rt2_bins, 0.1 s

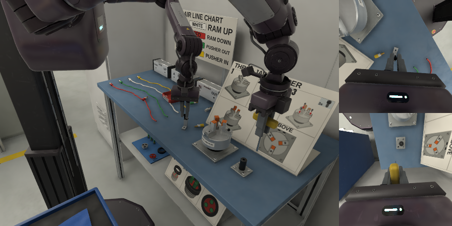R 573 -217 216, 0 0 -100, 85 53 0, 17. L 408 108 82, 1 -1 -100, -96 28 -1, 9. Base. Camera 270 -707 581, 8 85 -51, 100 -9 0

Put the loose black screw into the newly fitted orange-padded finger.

0 128 128 128 128 128 128 255 132 119 142 128 128 120 254 128 128 128
